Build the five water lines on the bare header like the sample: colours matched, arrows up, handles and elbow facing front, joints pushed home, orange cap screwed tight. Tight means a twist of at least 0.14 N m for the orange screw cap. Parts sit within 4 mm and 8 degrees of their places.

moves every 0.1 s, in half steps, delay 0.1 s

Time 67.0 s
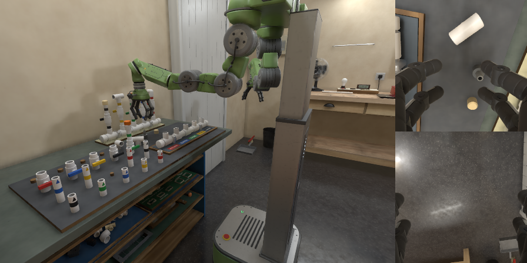C518 R603561643500600500425500567126t518426647i518574647m482574647r482426647e598525570 L425563518501600499409501542044t519530647i518470647m482471647r482529647e493514484

L526534603502512501500
L526532603502512501500
L526534603502512501500
L525538597500510502500
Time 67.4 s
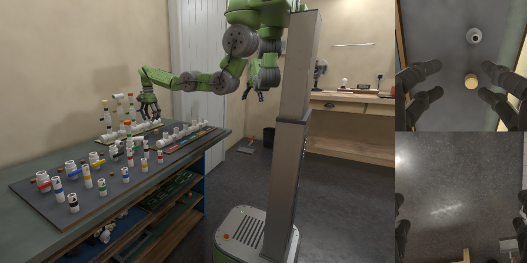C518 R603561643500600500425500567126t518426647i518574647m482574647r482426647e598525570 L430570540501600500413501550044t519530647i518470647m482471647r482529647e493515495

L522542587500506502500
L516546562
L509544535
L503528512
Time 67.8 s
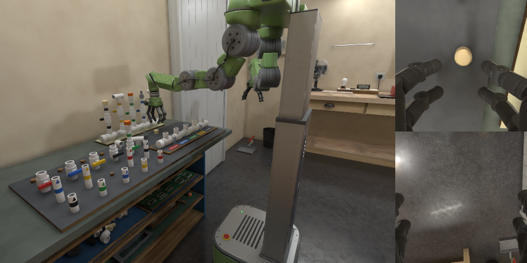C518 R603561643500600500425500567126t518426647i518574647m482574647r482426647e598525570 L434578556500600499415501553044t519530647i518470647m482471647r482530647e492514505

L500510502
hold
hold
L501522498
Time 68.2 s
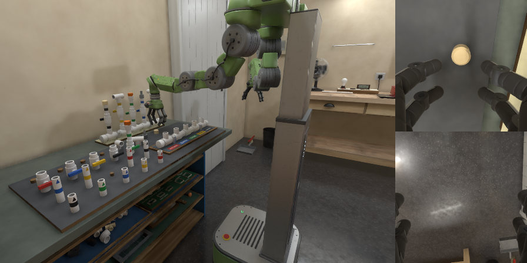C518 R603561643500600500425500567126t518426647i518574647m482574647r482426647e598525570 L434582558500600500415500553044t519530647i518470647m482471647r482529647e492515507

L501546498
L503554495
L501546496
L501528496
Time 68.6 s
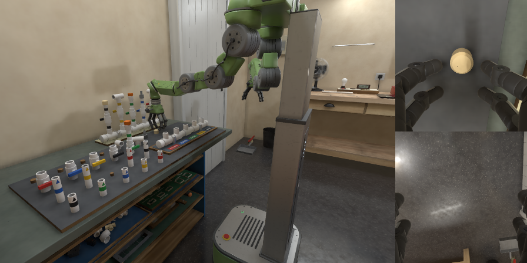C518 R603561643500600500425500567126t518426647i518574647m482574647r482426647e598525570 L435591558500600499415501553044t519530647i518470647m482471647r482530647e492517507

hold
hold
hold
L501496498t500497500i500503500m500503500r500497500
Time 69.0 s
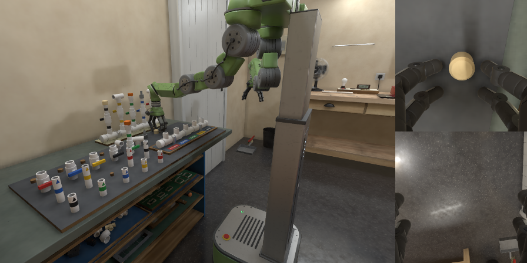C518 R603561643500600500425500567126t518426647i518574647m482574647r482426647e598525570 L435593557500600500415500553044t519530647i518470647m482471647r482530647e492519507

Lt500491500i500508500m500508500r500491500
Lt500488500i500512500m500512500r500488500
L502500500t500489500i500512500m500512500r500489500
Lt500496499i500505499m500505499r500495499
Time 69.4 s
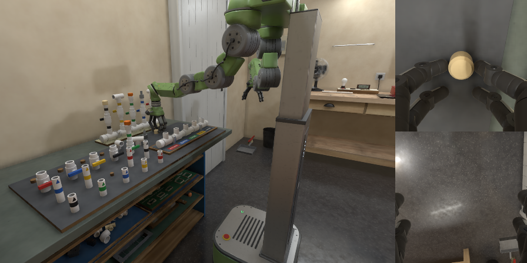C518 R603561643500600500425500567126t518426647i518574647m482574647r482426647e598525570 L435593557500600500415500553026t519520647i518478647m482479647r482520647e492519507

Lt500494497i500511496m500508496r500491496
Lt500489495i500517493m500512494r500487494
hold
Lt500487496i500517494m500508498r500492497
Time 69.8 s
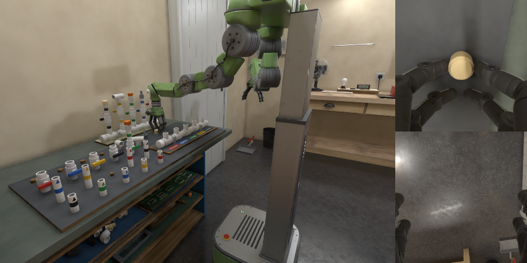C518 R603561643500600500425500567126t518426647i518574647m482574647r482426647e598525570 L435593558500600500415500553023t519519646i518480646m482491642r482508642e492519507

Lr500496499
hold
L499496496
L499484496
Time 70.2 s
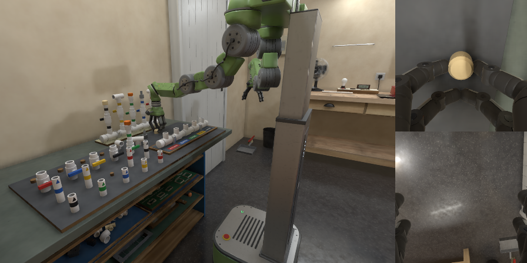C518 R603561643500600500425500567126t518426647i518574647m482574647r482426647e598525570 L435593558500600500415500553023t519519647i518480646m482493642r482506642e492519507

L501470496
L504454484
L508444465
L511448431
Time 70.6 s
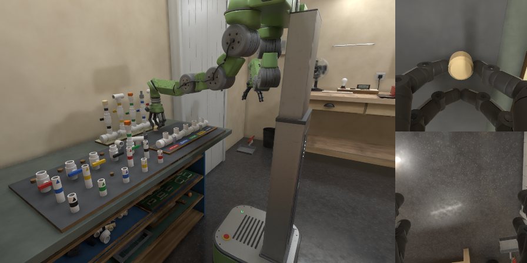C518 R603561643500600500425500567126t518426647i518574647m482574647r482426647e598525570 L435586556500600500415500553023t519519647i518480646m482493642r482506642e493518506

L516458401500496498500
L518472386500492498500
L519478382500490498500
L519482382500490498500
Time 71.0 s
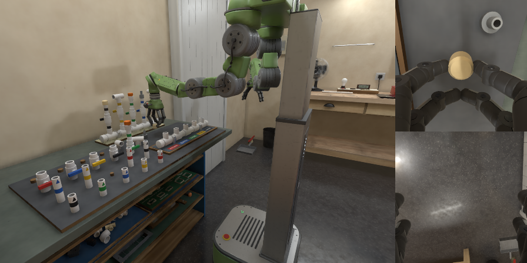C518 R603561643500600500425500567126t518426647i518574647m482574647r482426647e598525570 L438578537499600501413499550023t519519647i518480646m482493642r482506642e500522493

L519480382500488498500
L519480382497488497500
L519482382497488497500
L519482382498488499500
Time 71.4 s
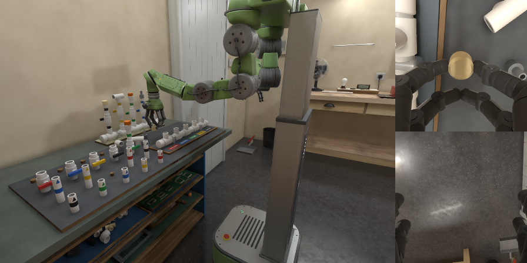C518 R603561643500600500425500567126t518426647i518574647m482574647r482426647e598525571 L442574513499600501410499543023t519519647i518480646m482493642r482506642e509525480

L519482382500488498500
L520480383500490498500
L519480382498490499500e528506464
L518482386498490499500e523512469
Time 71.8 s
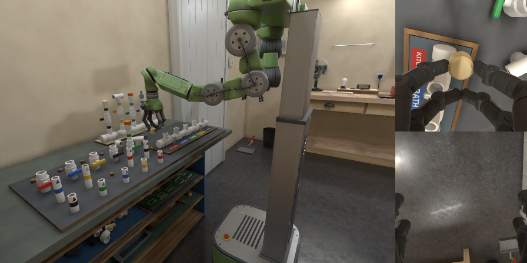C518 R603561643500600500425500567126t518426647i518574647m482574647r482426647e597525571 L446570489499600501407499536023t519519647i518480646m482493642r482506642e518526470

L518484392498492499500e518508473
L515486407498494499500
L512488427500496498500
L508494459
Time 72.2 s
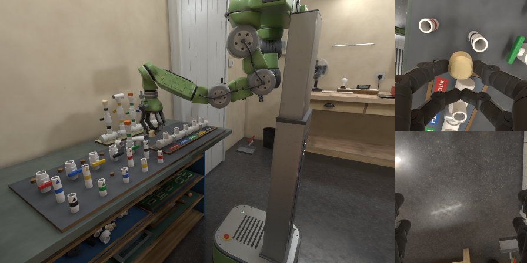C518 R603561643500600500425500567126t518426647i518574647m482574647r482426647e597525571 L449567469499600501405499531023t519519647i518480646m482493642r482506642e522527464

hold
L501500498
hold
L498500499498498500500
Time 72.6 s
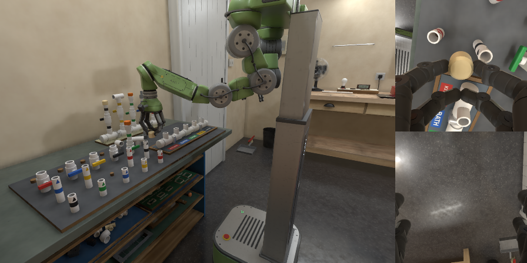C518 R603561643500600500425500567126t518426647i518574647m482574647r482426647e597525571 L450566466500600501405500530023t519519647i518480646m482493642r482506642e523527463

L481502505
L461504510
L458512513
L466520511
